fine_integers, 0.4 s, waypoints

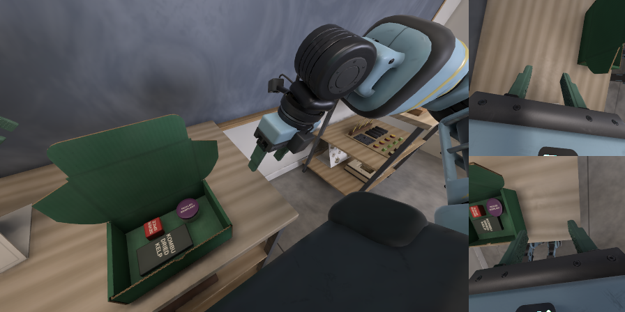R 375 -234 180, 23 14 -96, 6 -99 -13, 70. L 636 226 259, -2 -52 -85, -100 0 2, 50. Base. Camera 188 -41 430, 64 -37 -68, -50 -87 0
37478,-23446,18035,-29827,-681,-3561,7003,63559,22614,25939,19098,-19029,5150,5000,0,0,0

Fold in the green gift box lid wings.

37332,-23467,18079,-29823,-682,-3581,7003,63406,22605,26032,19121,-19033,5163,5000,-6618,-1764,154
